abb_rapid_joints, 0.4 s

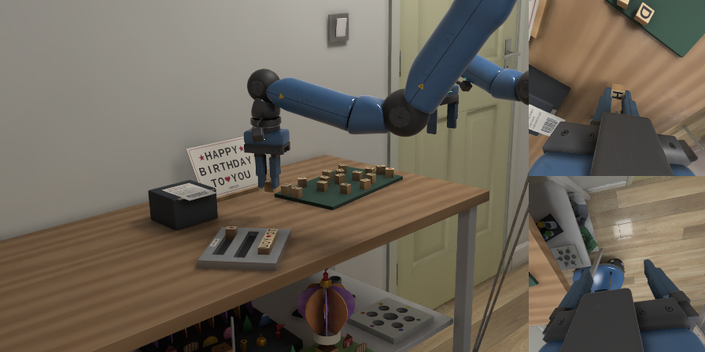R joints 9 21 89 0 -110 -9, 549 -291 98, 0 0 -100, 0 -100 0, 94. L joints 23 26 80 0 -106 -87, 545 412 85, 0 -1 -100, -90 -43 0, 21. Torso joints 707. Base. Camera -537 1363 505, 73 -63 -27, -66 -75 -4
T_ROB_R: MoveAbsJ [9.2,21.0,89.2,0.0,-110.3,-9.1], vmax, fine, tool0;
T_ROB_R: g_MoveTo 94.0;
T_ROB_L: MoveAbsJ [23.1,25.5,79.8,0.4,-105.6,-87.3], vmax, fine, tool0;
T_ROB_L: g_MoveTo 21.5;
Set_torso [707.1];
Set_base [0.0,0.0,0.0];

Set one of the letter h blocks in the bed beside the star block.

T_ROB_R: MoveAbsJ [9.1,21.0,89.2,0.0,-110.3,-9.1], vmax, fine, tool0;
T_ROB_L: MoveAbsJ [34.9,28.0,75.5,-0.1,-103.8,-93.1], vmax, fine, tool0;
T_ROB_L: g_MoveTo 0.5;
Set_base [0.2,-0.1,0.0];
